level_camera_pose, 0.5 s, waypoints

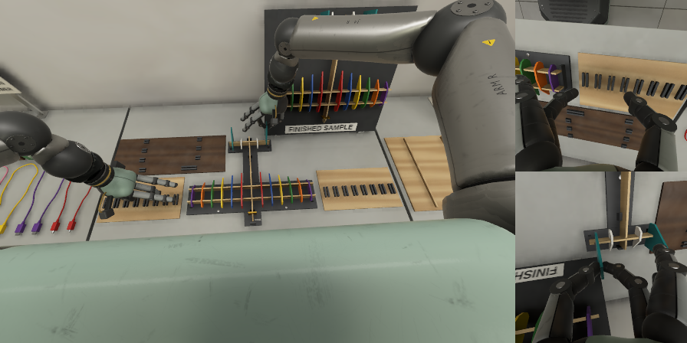R 35 567 473, -15 99 -1, -99 -15 -5, 0, tips 0 -8 144, 23 81 144, 0 7 146, -23 87 141. L -350 574 199, 14 99 1, -99 14 -6, 69, tips 0 44 145, 23 -101 131, 0 -42 147, -23 -102 129. Base. Camera 682, 0 90 45, 100 0 0
R509642368485599499401485495000t500500500i500500500m500500500r500500500 L413643300514599501401514494069t500500500i500500500m500500500r500500500 B500500500

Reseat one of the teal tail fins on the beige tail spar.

R509643368487599498401487495000t500519489i500498501m500470481r500494503 L413643300513599501401514495070i500498498r500501501
